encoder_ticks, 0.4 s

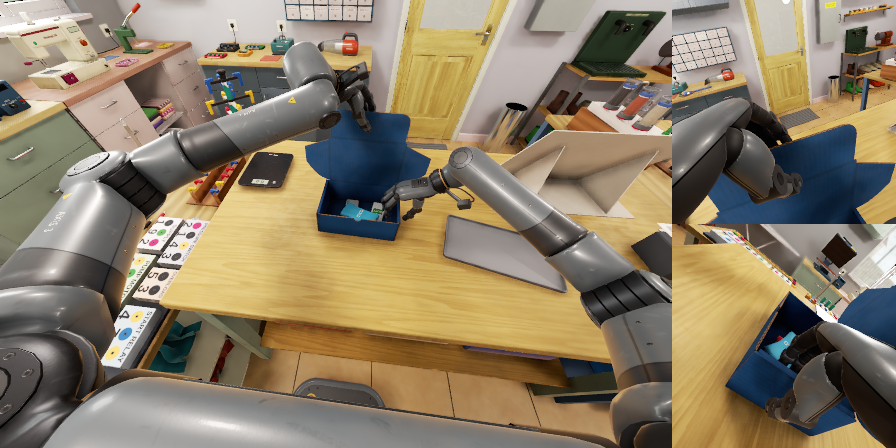R joints 45 49 -39 89 102 -68 -54, 595 -121 66, 0 16 -99, 7 98 16, 36, tips 17 20 123, 26 73 125, 6 73 124, -15 73 121. L joints 71 48 -56 97 53 -52 73, 702 -8 294, 15 -50 -85, -98 6 -21, 35, tips 17 -21 123, 26 -73 125, 6 -72 124, -15 -73 121. Torso joints 713. Base. Head 7 50. Camera 127 9 563, 63 7 -77, 11 -99 0
2562,2608,1600,3058,3205,1274,1433,36,17,20,123,26,73,125,6,73,124,-15,73,121,2854,2590,1415,3154,2654,1453,2879,35,17,-21,123,26,-73,125,6,-72,124,-15,-73,121,713,0,0,2048,2122,2620

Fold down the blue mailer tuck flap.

2561,2608,1600,3058,3205,1274,1433,25,17,26,123,26,66,125,6,66,124,-15,66,121,2854,2590,1415,3154,2654,1454,2879,25,17,-26,123,26,-67,125,6,-66,124,-15,-66,121,713,0,0,2048,2122,2620
